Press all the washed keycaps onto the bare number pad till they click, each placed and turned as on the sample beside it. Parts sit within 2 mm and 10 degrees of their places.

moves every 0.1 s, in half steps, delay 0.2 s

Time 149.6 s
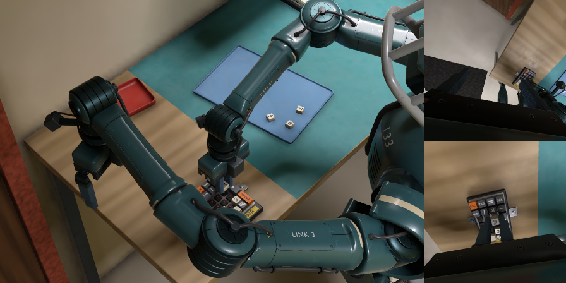C551 R500825485501600500571499571017e550750537 L448760444499600501548499588110e498728393

R500504502
R500508502
R500508500
R500504500
hold
hold
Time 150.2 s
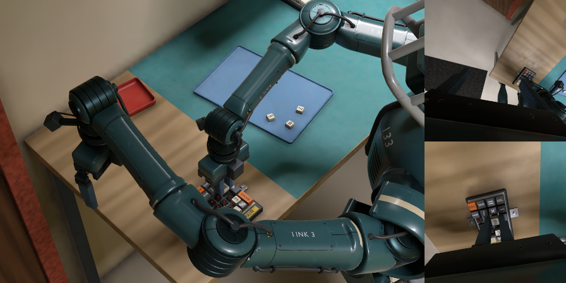C551 R500827485501600500570500571017e550751537 L448760444500600501548499588110e498728393

R500500500500502500510
R500500500500502500503
R500500500500500500500
hold
hold
hold
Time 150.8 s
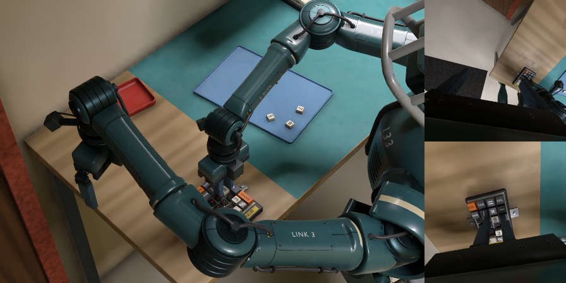C551 R500827485501600500571500571020e550751537 L448760444500600501548499588110e498728393

hold
R500494500
R500488500500500500480
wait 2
R500500500
hold
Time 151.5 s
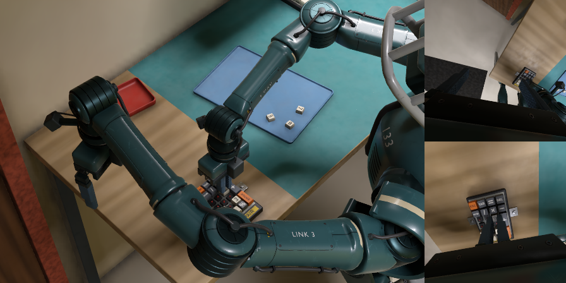C551 R500825485501600500571500571000e550750537 L448760444500600501548499588110e498728393

R500508500
R500518500
R500524500
R500524500
R500524500
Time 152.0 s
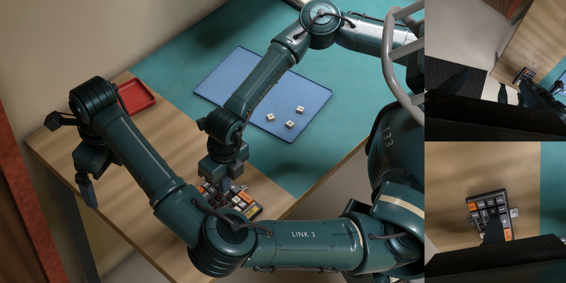C551 R500827485500600500571500571000e550751537 L449759444499600501548499588110e498728393

R500524500
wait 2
R500506500
R502490502500500498523
R507476508500498500500
R515468517
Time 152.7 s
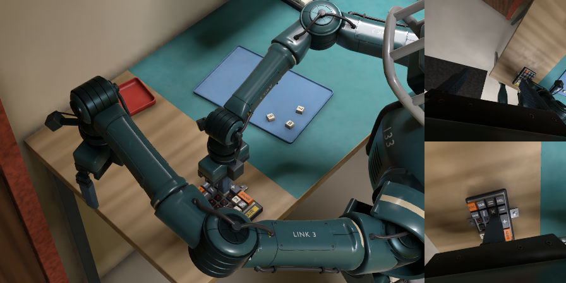C551 R500827485500600500571500571000e550751537 L449760444499600501548499588110e498728393

R527472535500494500500
R536478551500492500500
R545482565500490500500e539470566
R555486575500488500500e550474574
R564492583500486500500
